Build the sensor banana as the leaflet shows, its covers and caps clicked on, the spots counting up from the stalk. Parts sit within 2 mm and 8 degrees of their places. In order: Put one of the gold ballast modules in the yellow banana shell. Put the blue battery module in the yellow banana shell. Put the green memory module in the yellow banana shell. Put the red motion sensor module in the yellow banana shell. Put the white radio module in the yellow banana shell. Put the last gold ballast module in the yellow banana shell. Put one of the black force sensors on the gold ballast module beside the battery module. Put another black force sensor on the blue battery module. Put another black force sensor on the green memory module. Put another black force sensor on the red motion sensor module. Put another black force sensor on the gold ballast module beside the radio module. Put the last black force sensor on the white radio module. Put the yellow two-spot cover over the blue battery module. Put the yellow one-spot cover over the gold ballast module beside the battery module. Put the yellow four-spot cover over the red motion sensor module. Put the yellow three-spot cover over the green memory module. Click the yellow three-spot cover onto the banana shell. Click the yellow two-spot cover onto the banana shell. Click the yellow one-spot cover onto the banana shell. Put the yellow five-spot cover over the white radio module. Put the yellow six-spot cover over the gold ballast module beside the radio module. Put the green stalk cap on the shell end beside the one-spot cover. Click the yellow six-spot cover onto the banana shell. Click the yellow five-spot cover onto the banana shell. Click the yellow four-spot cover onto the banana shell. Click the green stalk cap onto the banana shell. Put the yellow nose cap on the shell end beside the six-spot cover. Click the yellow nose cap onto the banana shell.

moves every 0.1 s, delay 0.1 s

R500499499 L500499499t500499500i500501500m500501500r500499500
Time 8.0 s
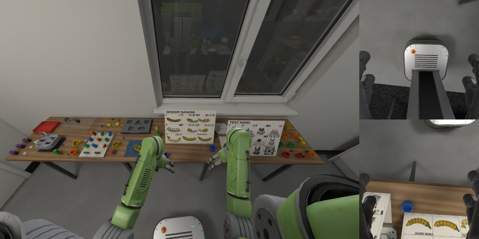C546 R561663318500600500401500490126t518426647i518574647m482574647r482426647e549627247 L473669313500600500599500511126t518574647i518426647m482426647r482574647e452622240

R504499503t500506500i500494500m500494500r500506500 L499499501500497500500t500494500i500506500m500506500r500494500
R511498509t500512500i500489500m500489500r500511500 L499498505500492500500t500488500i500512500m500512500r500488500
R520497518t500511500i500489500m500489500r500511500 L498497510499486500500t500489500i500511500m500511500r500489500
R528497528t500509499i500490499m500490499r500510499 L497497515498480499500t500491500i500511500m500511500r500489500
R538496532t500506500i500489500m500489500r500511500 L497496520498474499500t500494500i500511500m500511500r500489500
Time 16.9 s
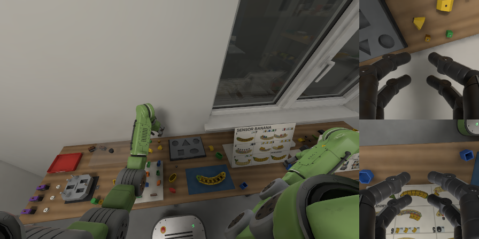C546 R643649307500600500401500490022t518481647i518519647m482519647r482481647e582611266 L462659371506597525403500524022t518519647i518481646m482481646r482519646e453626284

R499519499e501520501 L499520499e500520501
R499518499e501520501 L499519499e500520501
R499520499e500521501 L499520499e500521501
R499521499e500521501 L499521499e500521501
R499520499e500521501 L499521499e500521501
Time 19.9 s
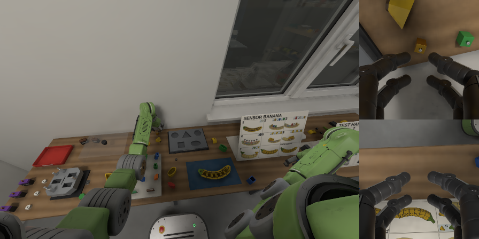C546 R643648307500600500401500490022t518481647i518519647m482519647r482481647e582609266 L459672388505597525402500521022t518519647i518481646m482481646r482519646e453619296

L499517500t500496500i500502500m500502500r500498500
L499510499t500494500i500505500m500505500r500495500
L499504499t500494500
Lt500494500i500505500m500505500r500495500
Lt500499499i500499500m500505500r500495500
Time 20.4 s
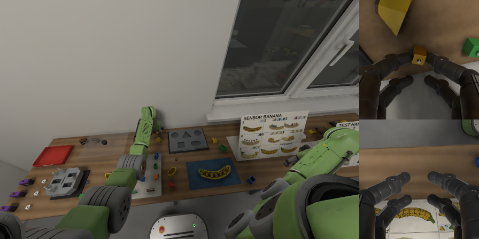C546 R643647307500600500401500490022t518481647i518519647m482519647r482481647e582609266 L459677389505597525402500521014t518514647i518484647m482486646r482514646e453619296

Lt500500499m500505500r500495500
Li500500499m500505500r500495500
Lm500505500r500495500
Lm500505500r500495500
L499497498t500498499i500502499m500502499r500498499
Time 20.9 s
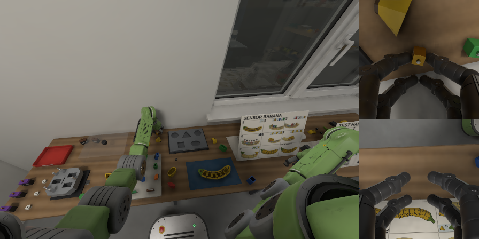C546 R643647307500600500401500490022t518481647i518519647m482519647r482481647e582609266 L459678389505597525402500521015t518514647i518483646m482493647r482507647e453619296

L499489498t500494498i500508498m500506497r500494497
L500480498t500491497i500513496m500511494r500488494
L500471497t500490496i500515494m500513493r500487493
L502466493t500490496
L509467485500504500500m500513494r500487494
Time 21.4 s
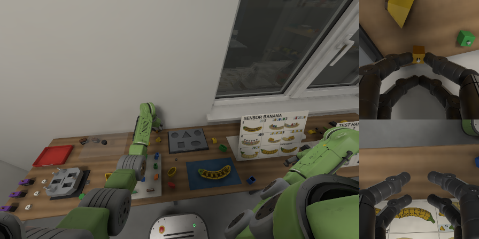C546 R643647307500600500401500490022t518481647i518519647m482519647r482481647e582609266 L459666387505596526402500521011t518512646i518485646m482494645r482505645e453619295

L519472477500510500500
L532483468499518500500
L541495460499523500500
L546500456499525500500
L546500456499525500500
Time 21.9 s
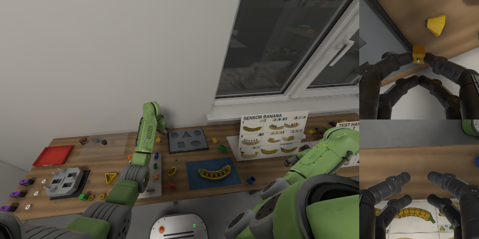C546 R643648307500600500401500490022t518481647i518519647m482519647r482481647e582609266 L477658369513596523414499551011t518512646i518485646m482494645r482505645e458625284

L546500456499526499500
L546500457499526499500
L546500457499526500500
L546500456499526500500
L547500456499526500500
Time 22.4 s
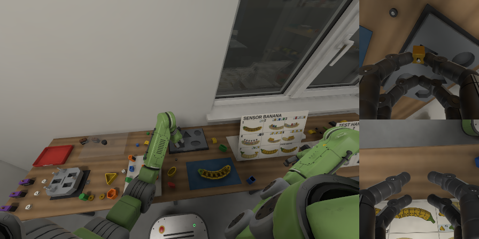C546 R643647307500600500401500490022t518481647i518519647m482519647r482481647e582609267 L503658346522597514448499585011t518512646i518485646m482494645r482505645e464629271

L546500456499526500500
L546500456499526499500
L546500456499525499500
L546500457499525499500
L544501458499525500500
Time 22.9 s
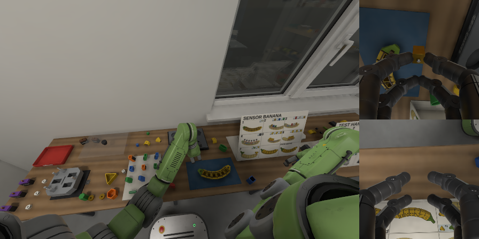C546 R643647307500600500401500490022t518481647i518519647m482519647r482481647e582609267 L529659323526597502493500600011t518512646i518485646m482494645r482505645e472629264

L537509464499521500500
L529518472500516499500
L516520484500509499500
L505518494500504499500
L500511498
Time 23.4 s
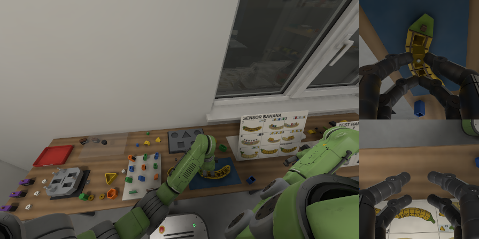C546 R643648307500600500401500490022t518481647i518519647m482519647r482481647e582609267 L542667311525597495518500598011t518512646i518485646m482494645r482505645e475631261

hold
hold
L499501499500503500500
L498504499500507500500
L498506499500509499500
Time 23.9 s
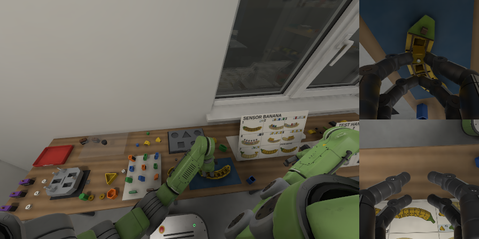C546 R643648307500600500401500490022t518481647i518519647m482519647r482481647e582609267 L542669310525597494523501597011t518512646i518485646m482494645r482505645e475632261

L499507499500509499500
L499509499500506500500
L499509499t500493497i500511496m500510495r500490495
L499506499t500498499i500504499m500503499r500497499
Lt500501500i500500501m500499500r500501500
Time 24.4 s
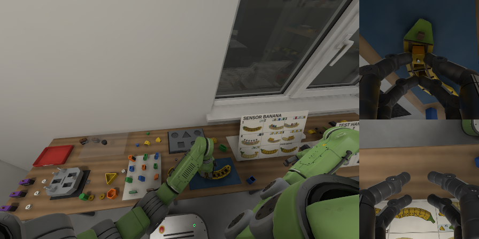C546 R643647307500600500401500490022t518481647i518519647m482519647r482481647e582609267 L542673311525597491532500595012t518512646i518484646m482494646r482506646e475632262

Lt500502500i500499500m500499500r500501500
Lt500502500i500499500m500498500r500502500
Lt500502500i500498499r500502499
Lt500505500i500494500m500493500r500507500
Li500492500m500489500r500511500
